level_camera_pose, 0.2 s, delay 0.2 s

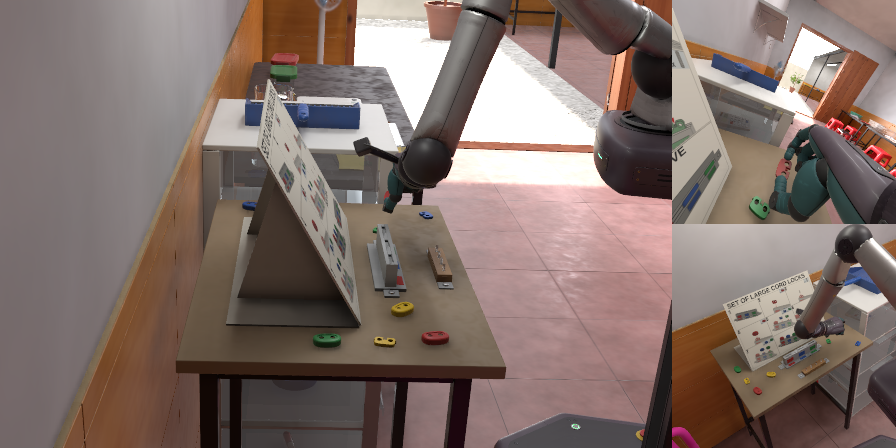R 122 536 1495, -22 88 42, 17 -39 91, 14, tips 18 26 106, 18 66 108, 6 44 64, -10 42 57, -22 41 52. Base. Camera 1373, 2 37 93, 100 -4 0
R530634624478588542517461591014t500500500i500500500m500500500r500500500l500500500 B500500500

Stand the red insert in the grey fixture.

R531631616477586545483451585010t500501499i501495498m500500501
